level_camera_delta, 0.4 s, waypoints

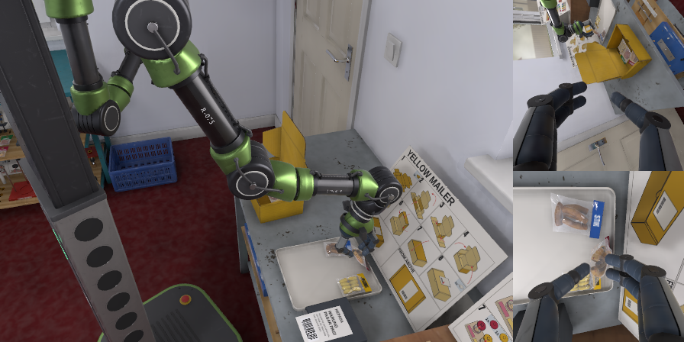R 255 906 750, 14 99 4, 95 -15 27, 20, tips 0 -20 143, 12 17 144, -12 17 144. L -214 652 1224, 80 42 -43, -29 90 33, 34, tips 0 26 145, 12 -25 147, -12 -25 147. Base. Camera 977, -2 63 77, 100 3 0

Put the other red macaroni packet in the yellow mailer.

R516490504501500498481t500507499i500495500m500495500 L500500500500500500501t500500500i500501500m500501499 B500500500
